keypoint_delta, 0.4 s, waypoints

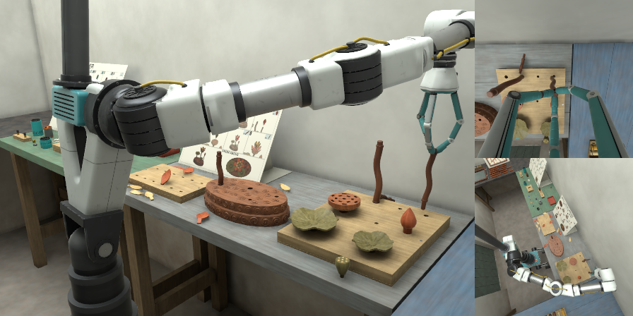R 477 329 1031, 0 100 0, 28 0 -96, 4, tips 0 -5 198, 11 5 199, -6 6 198. Base. Camera 543, -1 31 95, 100 4 0

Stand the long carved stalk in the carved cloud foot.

R439482514496500519507499479t500517494i470488486m526485487
